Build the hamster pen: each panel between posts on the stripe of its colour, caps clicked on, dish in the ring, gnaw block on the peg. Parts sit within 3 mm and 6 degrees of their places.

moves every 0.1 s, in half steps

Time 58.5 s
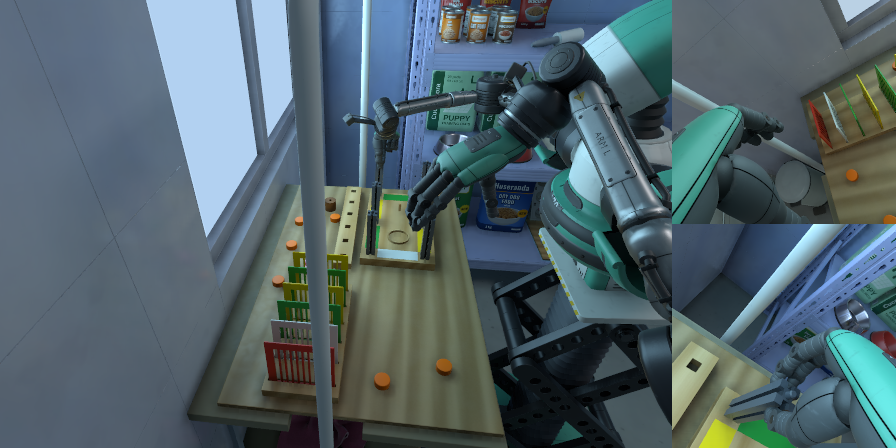C536 R533650537502600498514502599018t515529624i524563625m506562626r490543556l478542551e609598537 L542586371499600500600501508096t515512623i521394624m504394625r487393622l472396602e579576298

R500520500
R500520500
R500520500
R500520500
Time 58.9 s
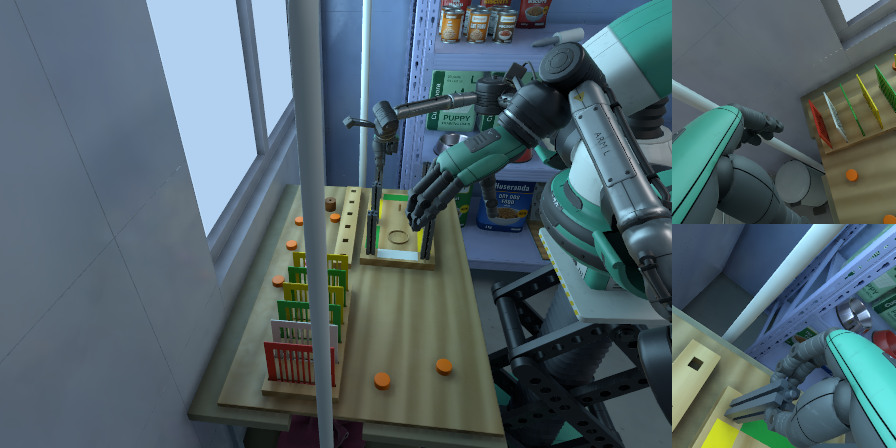C536 R533652537502600498514502599018t515529624i524563625m506562626r490543556l478542551e609599537 L542586371499600500600501508096t515512623i521394624m504394625r487393622l472396602e579576298

R500500500
hold
hold
hold
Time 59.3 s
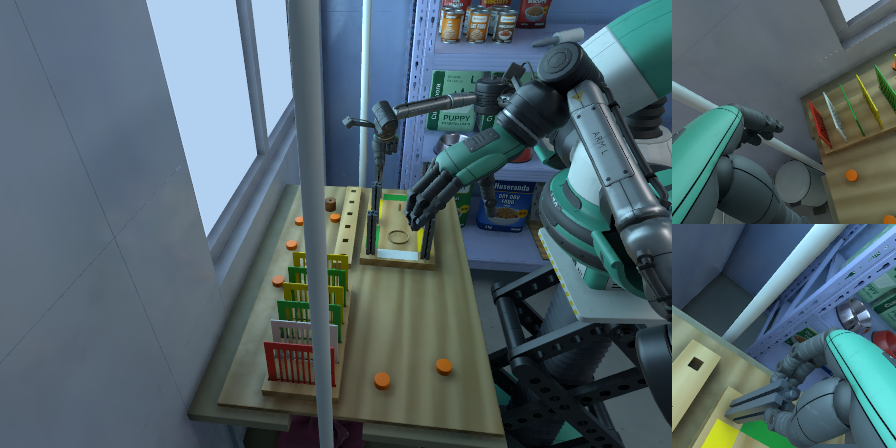C536 R533652537502600498514502599018t515529624i524563625m506562626r490543556l478542551e609599537 L542586371500600500600501508096t515512623i521394624m504394625r487393622l472396602e579576298

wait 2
R500500500t501512497i499496499m500493497
R500498500t500503500i500499500m500498500
Rt500499500i500501500m500501500
R500498500t500499500i500501500m500501500
Rt500499500i500502500m500502500
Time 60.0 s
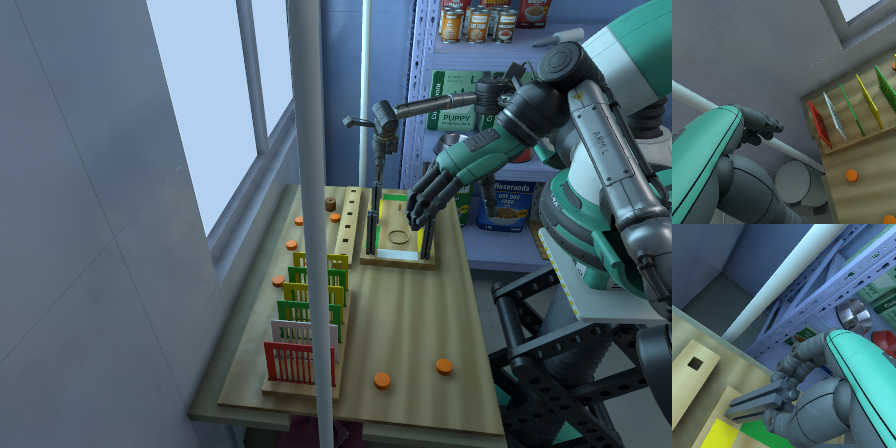C536 R533652537502600498514502599023t515527625i524564625m506564626r490543556l478542551e609599537 L542586371499600500600501508096t515512623i521394624m504394625r487393622l472396602e579576298

Rt500498500i500503500m500503500
Rt500494499i500507500m500509499r500499502l500499501
Rt500493499i500507500r501496504l501497503
Rt500496500r500499505l500499504
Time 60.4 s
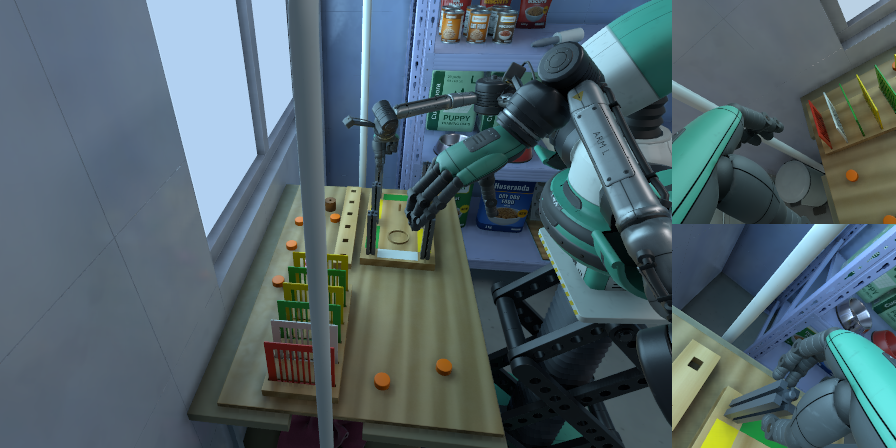C536 R533652537502600498514502599036t515521624i524572625m506572625r490541559l478540553e609599537 L542586371499600500600501508096t515512623i521394624m504394625r487393622l472396602e579576298

R500496500r500499503l501499503
R500482500r500501504l501499505
R502460499
R502428499r500501503l500500504
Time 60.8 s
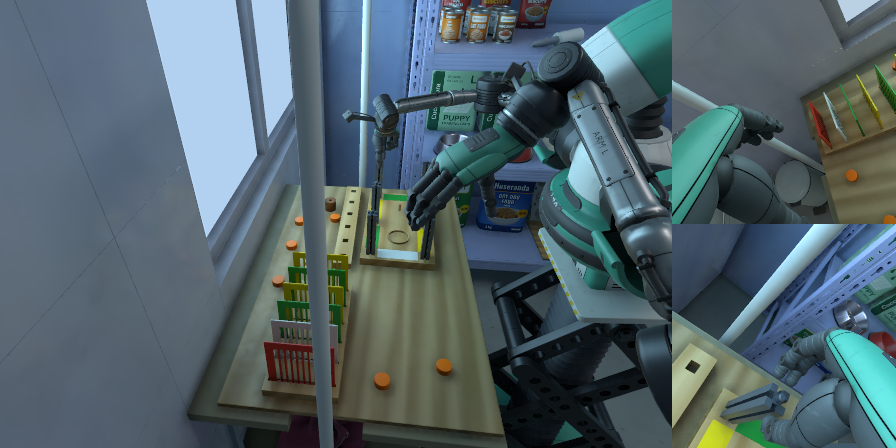C536 R533647537502600498514502599037t515520625i524573625m506573625r490541563l479539558e609598537 L542586371499600500600501508096t515512623i521394624m504394625r487393622l472396602e579576298

R501404502r500500502
R501412502i500501501e491468499
R500434500r500499501e498456501
R501462502r500499501e503468501
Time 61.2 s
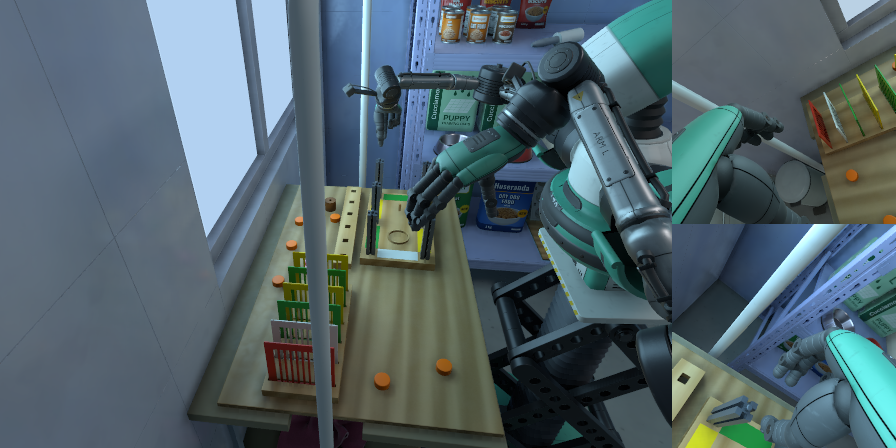C536 R533629537502600497514502599038t515520625i524574626m506573625r490541565l478539560e608591537 L542586371499600500600501508096t515512623i521394624m504394625r487393622l472396602e579576298

hold
hold
hold
hold
B500505500
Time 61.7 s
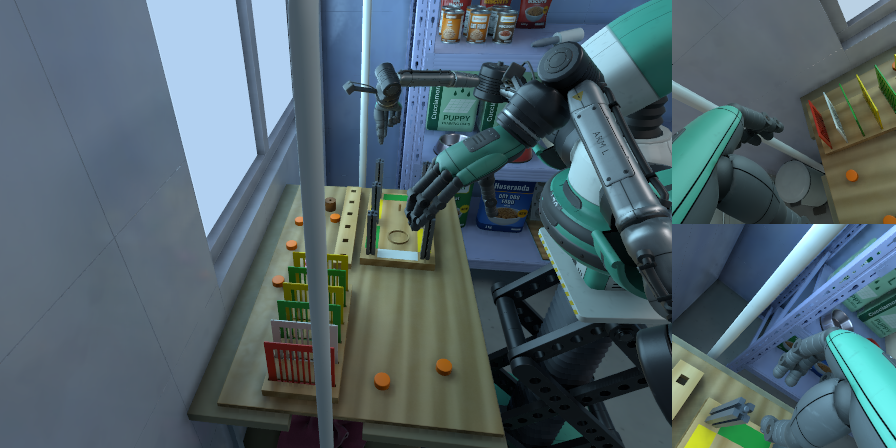C536 R533628537502600497514502599038t515520625i524574626m506573625r490541566l478539560e608590537 L542586371499600500600501508096t515512623i521394624m504394625r487393622l472396602e579576298

B499514500
B498525500
B497534500
B496541500
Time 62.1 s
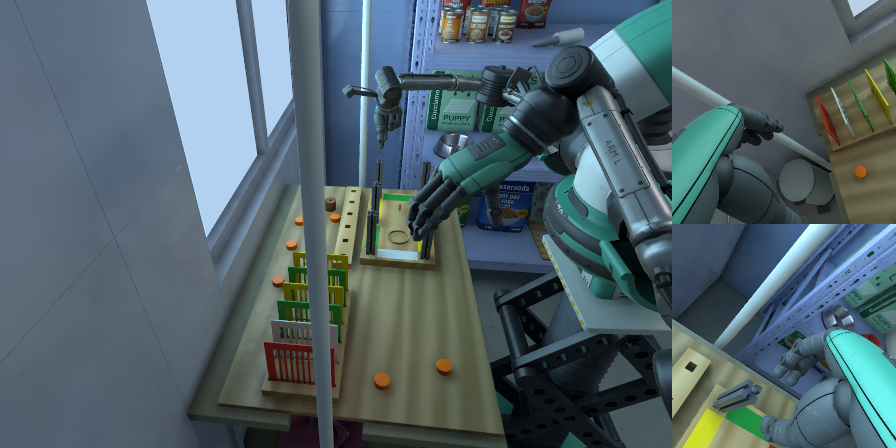C536 R533629531502600497514503599038t515521625i524574626m506573625r490541566l478539560e608590527 L542585365499600499600501508096t515512623i521394624m504394625r487393622l472396602e579576288

B495547499
B495551499
B495554499
B495554500
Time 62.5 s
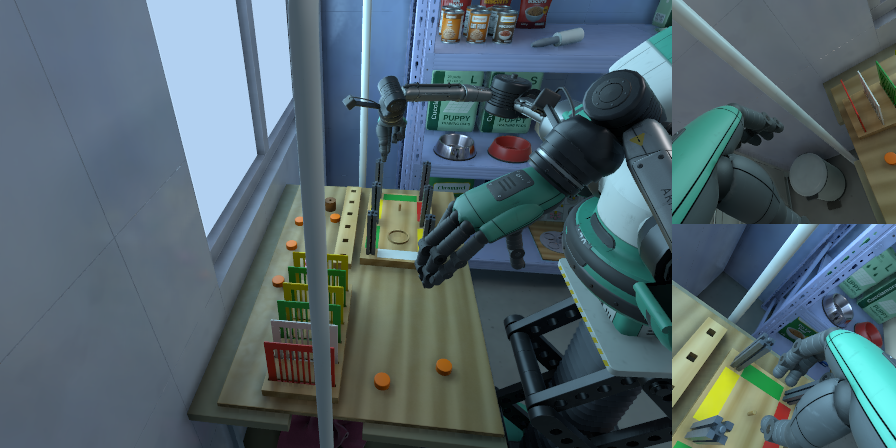C536 R533628509502600497514503599038t515521625i524574626m506573625r490541566l478539560e608590505 L541586343499600500600501508096t515512623i521394624m504394625r487393622l472396602e579576266

B496552500
B496548500
B496543499
B497535499
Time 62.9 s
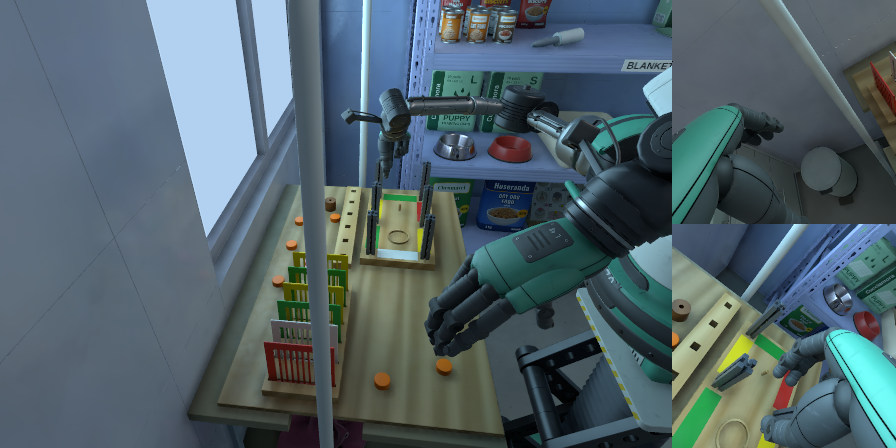C536 R532628486502600498514502599038t515521625i524574626m506573625r490541566l478539560e608590484 L540586320500600500600500508096t515512623i521394624m504394625r487393622l472396602e578576245

B498527500
B498517500
B499508500
hold
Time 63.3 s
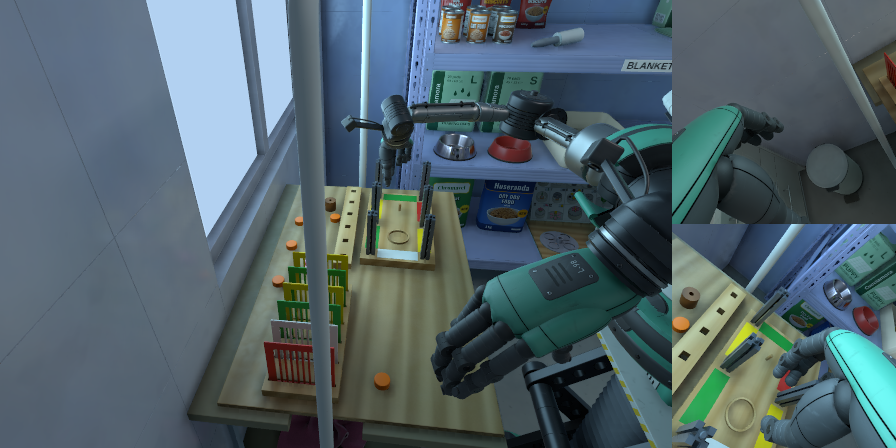C536 R532628475502600498514502599038t515521625i524574626m506573625r490541566l478539560e607590476 L540586309500600500600500508096t515512623i521394624m504394625r487393622l472396602e578576237

hold
hold
hold
hold
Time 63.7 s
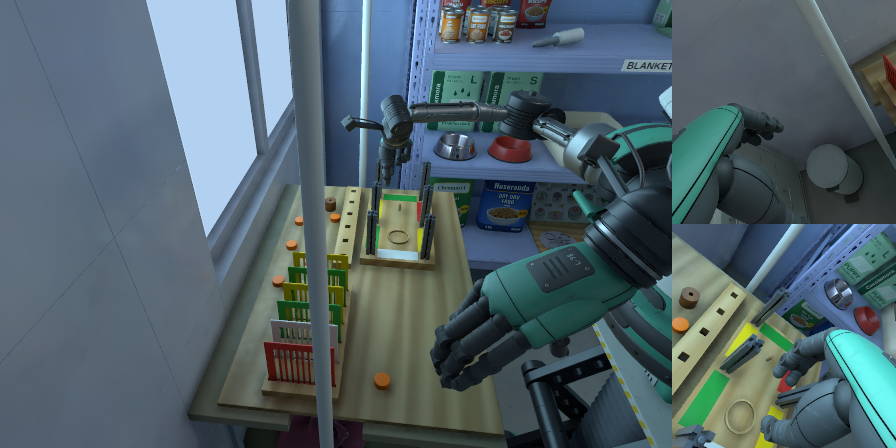C536 R532629477502600497514503599038t515521625i524574626m506573625r490541566l478539560e607590476 L540586311499600500600501508096t515512623i521394624m504394625r487393622l472396602e578576237

R494494485500490500500t500506500i500493500m500495500
R488494473500476500500
R479492455503462501500t500505500i500493499m500495500
R473492440503450501500t500505500i500495499m500495500
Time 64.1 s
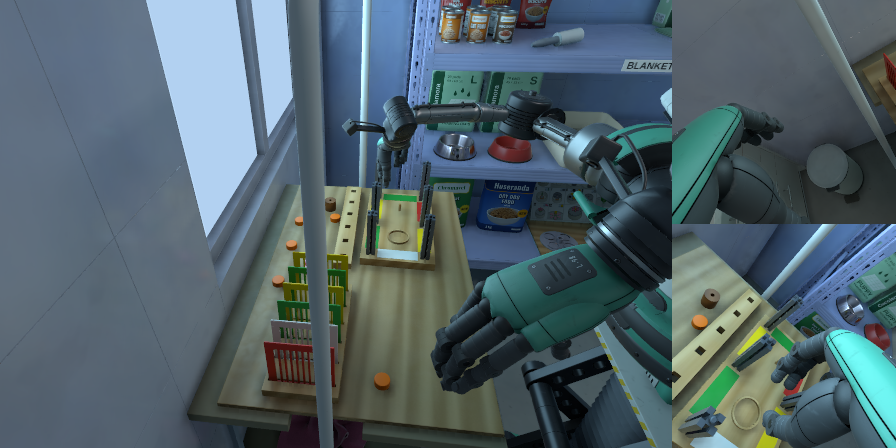C536 R530628472502600498502502600028t515526625i524567626m506569625r490541566l478539560e607590476 L540586310499600500600501508096t515512623i521394624m504394625r487393622l472396602e578576237

R472492431500444500500t500501500i500498500m499500500
R471492430500442500500t500505499i499497500m500498500l501500499
R469492430501442502500t500502500i500499500m500498500l501500500
R470492432501442502500t500504499i500498499
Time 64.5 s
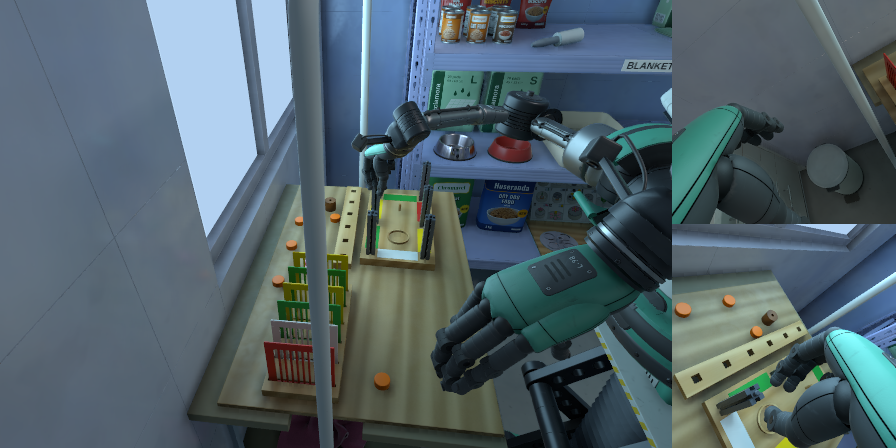C536 R522626456502600500456501590019t515530624i523563625m506565625r490541566l479539559e605590475 L540586310499600500600501508096t515512623i521394624m504394625r487393622l472396602e578576237

R470494432501442502500t500510497i499495498m500495498r500500498l500500498e490494495
R471494430501442502500t500499500i500501500m500499500r500500501l500500501e490492495
R471494430501442502500r500500501l500500501
R470494432499442503500l500500501
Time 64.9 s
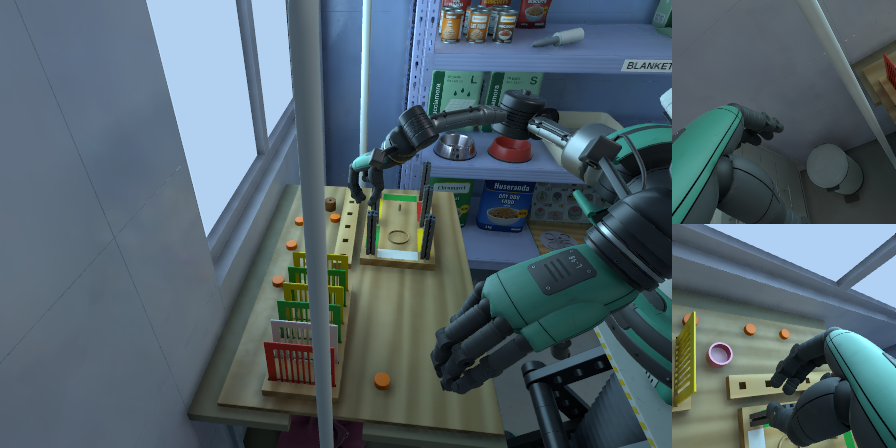C536 R515624441501600502422499563016t515532624i523563625m506563625r490540566l479539560e602589474 L540586310499600500600501508096t515512623i521394624m504394625r487393622l472396602e578576237

R470494432499444503500
R470494432499444503500
R470494432498442501500
R470494432498442501500
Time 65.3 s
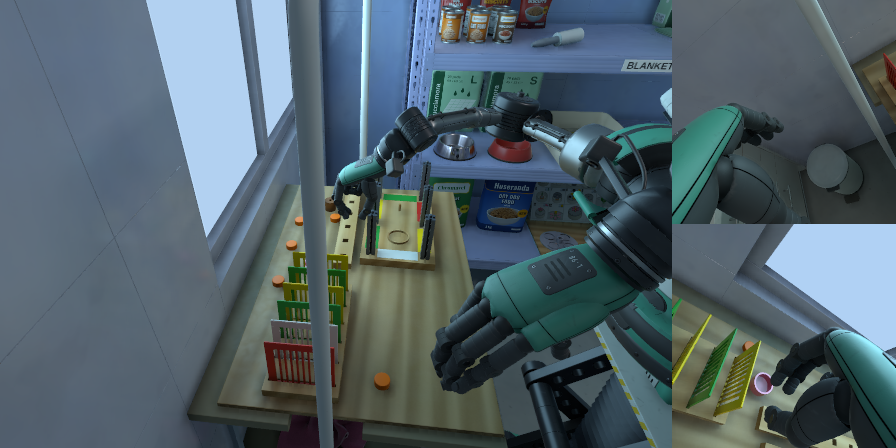C536 R508623426499600502403498524019t515530624i524564625m506563625r490540566l479539560e598589472 L540586310499600500600501508096t515512623i521394624m504394625r487393622l472396602e578576237

R469496430499442503500e473498485
R470496432499442503500e470494482
R470496432498442501500e464500477
R470498432498444501500
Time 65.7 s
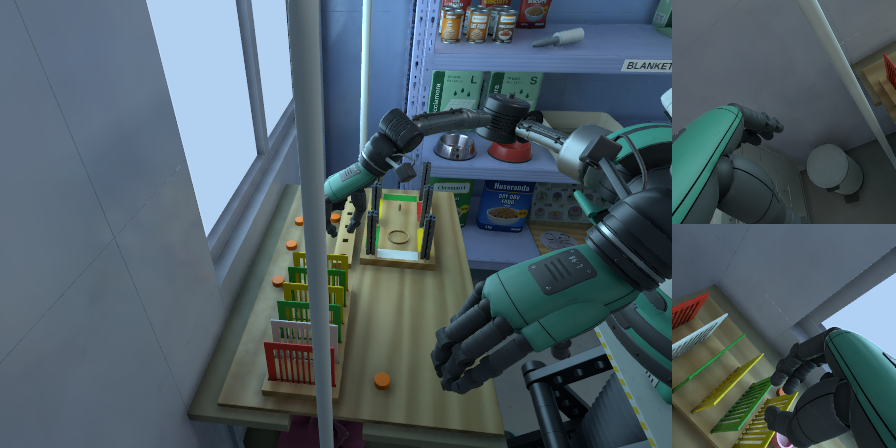C536 R501622411497600500402498480019t515530624i524564625m506563625r490540566l479539560e591589468 L540586310499600500600501508096t515512623i521394624m504394625r487393622l472396602e578576237

R470498432498444501500
R470502432498442501500
R470506432496442501500
R470510432498442501500
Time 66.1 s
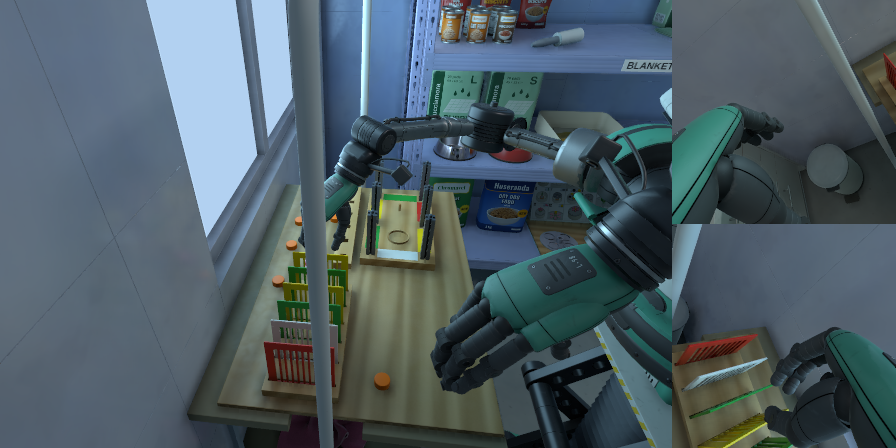C536 R495622398497600498416497445019t515530624i524564625m506563625r490540566l479539560e580591460 L540586310499600500600501508096t515512623i521394624m504394625r487393622l472396602e578576237

R469516430499442503500
R469524430499442503500
R470534432498442501500
R471546434498442501500
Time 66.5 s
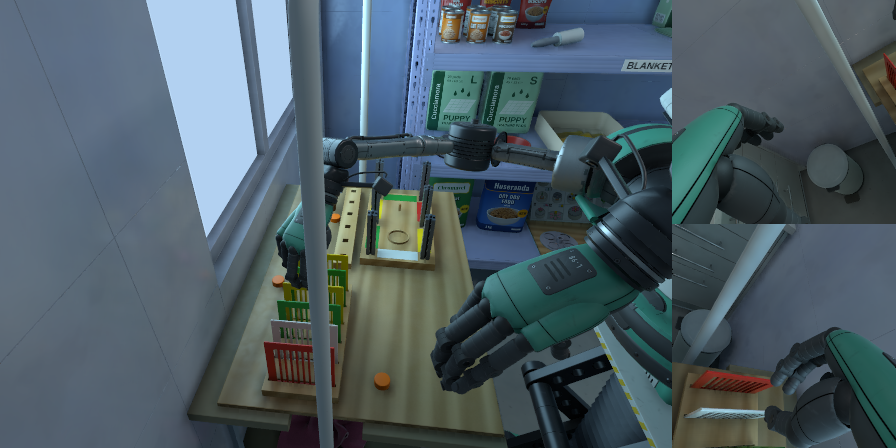C536 R487628381498600496452495412019t515530624i524564625m506563625r490540566l479539560e568596444 L540586310499600500600501508096t515512623i521394624m504394625r487393622l472396602e578576237

R474568437498446501500
R477588445498452501500
R484594463498468501500e479524420
R491588482499484503500
